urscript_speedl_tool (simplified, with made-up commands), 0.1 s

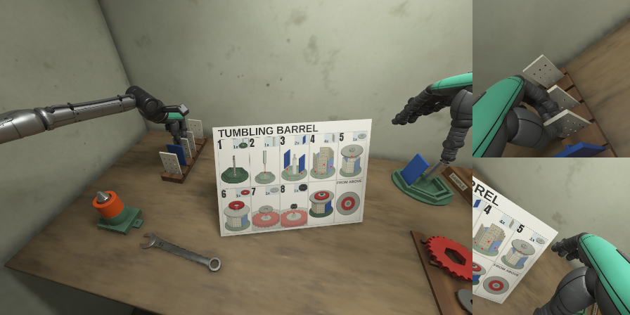R 355 189 285, 0 100 0, 0 0 100, 96, tips 15 -12 123, 21 106 124, 4 106 125, -13 107 122, -28 104 102. L -210 384 546, 0 100 0, -21 0 -98, 3, tips 15 -37 124, 24 -54 125, 6 -55 125, -10 -40 66, -21 -39 59. Base. Head 0 36. Camera 495, 0 66 76, 100 0 0

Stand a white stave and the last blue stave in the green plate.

right: speedl(in_tool([0.000, 0.000, 0.000, 0.00, 0.00, 0.00]), a=5)
right: rq_move(0)
right: set_thumb([0.000, 0.000, 0.000])
right: set_index([0.000, 0.000, 0.000])
right: set_middle([0.000, 0.000, 0.000])
right: set_ring([0.000, 0.000, 0.000])
right: set_little([0.000, 0.000, 0.000])
left: speedl(in_tool([-0.001, -0.002, -0.078, 0.00, 0.00, 0.00]), a=5)
left: rq_move(255)
left: set_thumb([0.001, -0.012, -0.004])
left: set_index([0.000, 0.000, 0.000])
left: set_middle([0.000, 0.000, 0.000])
left: set_ring([0.000, 0.000, 0.000])
left: set_little([0.000, 0.000, 0.000])
set_base([0.000, 0.000, 0.00])
set_head([0.00, 0.00])
